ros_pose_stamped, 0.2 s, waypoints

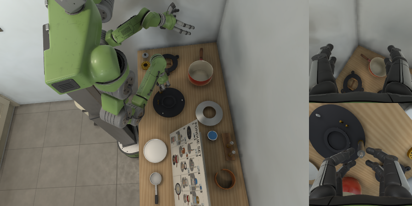R 268 22 863, 0 0 -100, -41 91 0, 26, tips 18 -21 146, 18 21 146, -18 21 146, -18 -20 147. L 457 200 1162, 79 21 -58, 26 -96 0, 126, tips 18 74 147, 18 -74 147, -18 -74 147, -18 74 147. Base. Camera 202 -607 2040, -1 40 -91, 96 -24 -11
right_pose: {position: {x: 0.2681, y: 0.0218, z: 0.8629}, orientation: {x: -0.210, y: 0.978, z: 0.000, w: 0.001}}
right_gripper: {position: 0.0257}
right_thumb: {thumb_x: 0.0183, thumb_y: -0.0206, thumb_z: 0.1462}
right_index: {index_x: 0.0184, index_y: 0.0211, index_z: 0.1464}
right_middle: {middle_x: -0.0184, middle_y: 0.0206, middle_z: 0.1463}
right_ring: {ring_x: -0.0184, ring_y: -0.0201, ring_z: 0.1467}
left_pose: {position: {x: 0.4573, y: 0.2002, z: 1.1624}, orientation: {x: -0.880, y: -0.118, z: -0.457, w: 0.059}}
left_gripper: {position: 0.1261}
left_thumb: {thumb_x: 0.0184, thumb_y: 0.0740, thumb_z: 0.1466}
left_index: {index_x: 0.0184, index_y: -0.0740, index_z: 0.1466}
left_middle: {middle_x: -0.0184, middle_y: -0.0741, middle_z: 0.1465}
left_ring: {ring_x: -0.0184, ring_y: 0.0741, ring_z: 0.1465}
base: {forward: 0.0000, left: 0.0000, turn_left: 0.000}

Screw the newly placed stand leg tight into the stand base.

right_pose: {position: {x: 0.2638, y: 0.0284, z: 0.8636}, orientation: {x: -0.433, y: 0.902, z: 0.001, w: 0.000}}
right_gripper: {position: 0.0256}
right_thumb: {thumb_x: 0.0183, thumb_y: -0.0207, thumb_z: 0.1462}
right_index: {index_x: 0.0184, index_y: 0.0207, index_z: 0.1463}
right_middle: {middle_x: -0.0184, middle_y: 0.0207, middle_z: 0.1462}
right_ring: {ring_x: -0.0184, ring_y: -0.0201, ring_z: 0.1470}
left_pose: {position: {x: 0.4572, y: 0.2000, z: 1.1625}, orientation: {x: -0.879, y: -0.118, z: -0.457, w: 0.059}}
left_index: {index_x: 0.0184, index_y: -0.0741, index_z: 0.1465}
base: {forward: -0.0001, left: 0.0000, turn_left: 0.000}
